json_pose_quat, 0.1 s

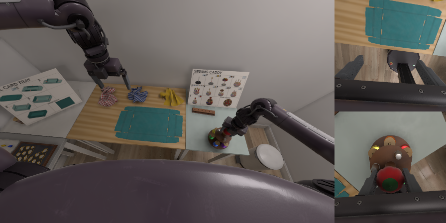R 392 -353 163, 2 0 -100, -56 -83 -1, 50. L 462 249 463, 0 0 -100, 0 -100 0, 110. Base. Camera 124 3 821, 52 3 -85, 5 -100 0
{"right": {"position": [0.392, -0.353, 0.163], "rotation": [0.001, -0.957, 0.291, -0.009], "gripper": 0.050}, "left": {"position": [0.462, 0.249, 0.463], "rotation": [0.000, 1.000, 0.000, -0.001], "gripper": 0.110}, "base": [0.000, 0.000, 0.000]}

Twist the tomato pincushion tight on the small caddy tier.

{"right": {"position": [0.392, -0.353, 0.162], "rotation": [0.002, -0.951, 0.309, -0.008], "gripper": 0.040}}
